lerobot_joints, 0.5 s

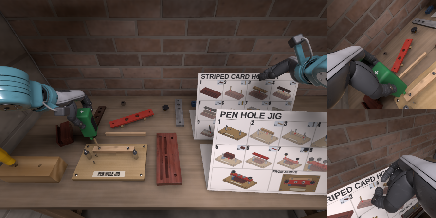R joints 51 63 -32 117 40 -75 105, 560 -331 1175, 54 45 -71, 64 -77 0, 7, tips 17 31 107, 18 63 108, 6 43 74. L joints -42 119 38 130 60 -49 74, 443 258 1085, 1 -3 -100, -99 10 -1, 35, tips 21 -18 125, 20 -69 125, 4 -66 124. Torso joints 383. Base. Head 0 45. Camera 124 0 1442, 71 0 -70, 0 -100 0
{"right_j1.pos": 50.7, "right_j2.pos": 62.6, "right_j3.pos": -32.4, "right_j4.pos": 117.3, "right_j5.pos": 39.8, "right_j6.pos": -74.9, "right_j7.pos": 105.5, "right_grip.pos": 8, "right_thumb_x.pos": 17.4, "right_thumb_y.pos": 30.8, "right_thumb_z.pos": 106.8, "right_index_x.pos": 17.7, "right_index_y.pos": 62.9, "right_index_z.pos": 107.8, "right_middle_x.pos": 6.4, "right_middle_y.pos": 43.4, "right_middle_z.pos": 73.8, "left_j1.pos": -42.5, "left_j2.pos": 119.0, "left_j3.pos": 38.0, "left_j4.pos": 129.8, "left_j5.pos": 59.7, "left_j6.pos": -48.8, "left_j7.pos": 73.6, "left_grip.pos": 36, "left_thumb_x.pos": 21.2, "left_thumb_y.pos": -17.7, "left_thumb_z.pos": 124.6, "left_index_x.pos": 19.5, "left_index_y.pos": -68.9, "left_index_z.pos": 125.2, "left_middle_x.pos": 3.8, "left_middle_y.pos": -65.6, "left_middle_z.pos": 123.5, "t1.pos": 382.9, "forward.pos": 0.0, "left.pos": 0.0, "turn_left.pos": 0.0, "pan.pos": 0.1, "tilt.pos": 44.8}

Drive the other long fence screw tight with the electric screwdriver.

{"right_j1.pos": 50.8, "right_j2.pos": 62.4, "right_j3.pos": -32.4, "right_j4.pos": 117.0, "right_j5.pos": 39.8, "right_j6.pos": -74.9, "right_j7.pos": 105.3, "right_grip.pos": 8, "right_thumb_x.pos": 17.3, "right_thumb_y.pos": 30.5, "right_thumb_z.pos": 106.7, "right_index_x.pos": 18.1, "right_index_y.pos": 62.7, "right_index_z.pos": 108.3, "right_middle_x.pos": 6.4, "right_middle_y.pos": 43.6, "right_middle_z.pos": 74.1, "left_j1.pos": -43.4, "left_j2.pos": 118.8, "left_j3.pos": 37.8, "left_j4.pos": 129.6, "left_j5.pos": 58.5, "left_j6.pos": -47.7, "left_j7.pos": 73.4, "left_grip.pos": 20, "left_thumb_x.pos": 9.3, "left_thumb_y.pos": -63.1, "left_thumb_z.pos": 105.6, "left_index_x.pos": 20.2, "left_index_y.pos": -39.8, "left_index_z.pos": 113.1, "left_middle_x.pos": 4.7, "left_middle_y.pos": -58.4, "left_middle_z.pos": 121.2, "t1.pos": 382.6, "forward.pos": 0.1, "left.pos": -0.1, "turn_left.pos": 0.0, "pan.pos": 0.1, "tilt.pos": 44.7}
